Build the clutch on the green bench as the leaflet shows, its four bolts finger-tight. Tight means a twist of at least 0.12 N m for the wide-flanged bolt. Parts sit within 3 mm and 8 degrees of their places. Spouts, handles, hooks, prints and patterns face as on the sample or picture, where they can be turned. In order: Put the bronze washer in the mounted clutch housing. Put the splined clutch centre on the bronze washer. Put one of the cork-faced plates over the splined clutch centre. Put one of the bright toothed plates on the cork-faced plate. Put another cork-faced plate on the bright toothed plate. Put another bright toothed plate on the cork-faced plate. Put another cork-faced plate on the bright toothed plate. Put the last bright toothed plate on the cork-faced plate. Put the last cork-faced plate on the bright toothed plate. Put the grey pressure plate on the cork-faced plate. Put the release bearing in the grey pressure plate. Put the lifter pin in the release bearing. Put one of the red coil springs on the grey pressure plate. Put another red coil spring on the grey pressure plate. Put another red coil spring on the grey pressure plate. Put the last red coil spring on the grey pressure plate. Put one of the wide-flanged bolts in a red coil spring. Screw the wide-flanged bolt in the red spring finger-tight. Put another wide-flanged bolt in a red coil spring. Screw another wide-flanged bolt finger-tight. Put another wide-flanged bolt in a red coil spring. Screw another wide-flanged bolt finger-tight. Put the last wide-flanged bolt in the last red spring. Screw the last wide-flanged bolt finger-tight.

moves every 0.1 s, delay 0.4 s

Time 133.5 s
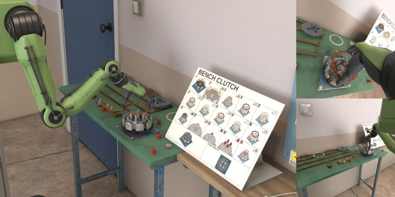C524 R489690658499600503599501516096t515491624i523613620m503612622r486616617e411678619

R500508500
hold
R500501500
hold
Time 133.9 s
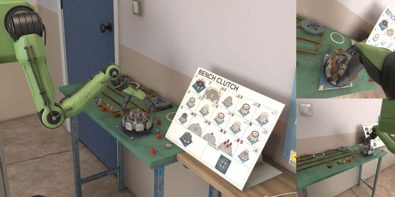C524 R489694658498600502599501516096t515491624i523613620m503612622r486616617e410678619

hold
Rt499494498i501501499m500503499r499503499
Rt498493498i502501499r498503499
Rt498493497m501503499r498503499
Rt499497499i500503499m501503499r499503499
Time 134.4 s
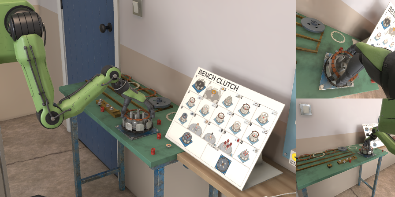C524 R489696658498600502599501516096t515491624i523613620m503612622r486616617e409678618

Ri499503499m501503499r500503498
Rt501503501i499503498m500503499r501503498
Rt501502501i499503498m500503499r501503498
Rt500502501r500503498
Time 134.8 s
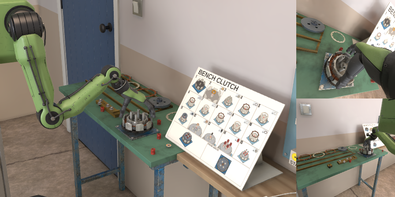C524 R489696658498600502599501516096t513484621i525614619m504615621r485619616e409678618

Ri500503499m500502500
Rt500499500i500503499r500502499
Rt500498499i500503498m500501500r500501500
Ri500503498m500501500
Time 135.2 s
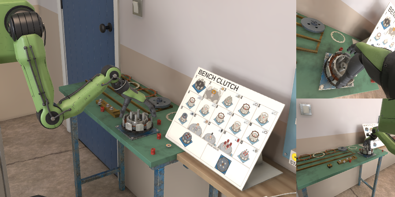C524 R489696658498600502599501516096t514485622i523618617m504619620r485623614e409678618

R500499500t501497499i498492504m500494501r502489505
R500495500t501494496i498492504m500495501r502490504
R500489500
R499486500500501499500r501499500
R499487500t500499499
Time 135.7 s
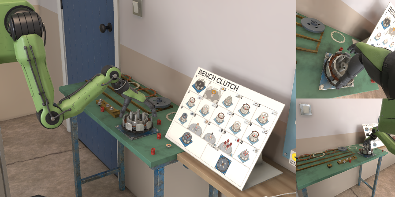C524 R489696658498600502599501516096t514484621i523623615m504620620r485625613e409678618

hold
R500498500
hold
hold
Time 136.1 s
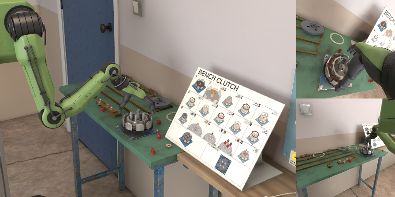C524 R489692658499600503599501516096t515479618i522615619m504615620r487616616e410678619

B500500503
B500500511
B500500524
R500500501 B500500538
R500500502500500500500 B500500550
B500500560
